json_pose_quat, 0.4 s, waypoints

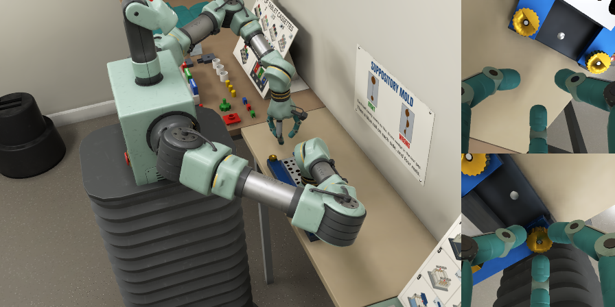R 374 -173 55, 0 0 -100, -90 -43 0, 27, tips 0 -21 146, 20 7 146, -18 13 146. L 426 202 85, 0 0 -100, -52 -85 0, 37, tips 0 26 147, 23 -14 146, -23 -13 146. Base. Camera -49 -1193 1164, 16 78 -61, 96 -28 -10
{"right": {"position": [0.374, -0.173, 0.055], "rotation": [0.001, -0.845, 0.534, -0.002], "gripper": 0.027, "thumb": [0.000, -0.021, 0.146], "index": [0.020, 0.007, 0.146], "middle": [-0.018, 0.013, 0.146]}, "left": {"position": [0.426, 0.202, 0.085], "rotation": [0.001, 0.963, -0.271, 0.000], "gripper": 0.037, "thumb": [0.000, 0.026, 0.147], "index": [0.023, -0.014, 0.146], "middle": [-0.023, -0.013, 0.146]}, "base": [0.000, 0.000, 0.000]}

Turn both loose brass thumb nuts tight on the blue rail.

{"right": {"position": [0.374, -0.173, 0.047], "rotation": [0.001, -0.923, 0.386, -0.001], "gripper": 0.008, "thumb": [0.000, -0.017, 0.147], "index": [0.015, 0.009, 0.146], "middle": [-0.015, 0.009, 0.146]}, "left": {"position": [0.422, 0.279, 0.111], "rotation": [-0.002, 0.980, 0.198, -0.001]}}
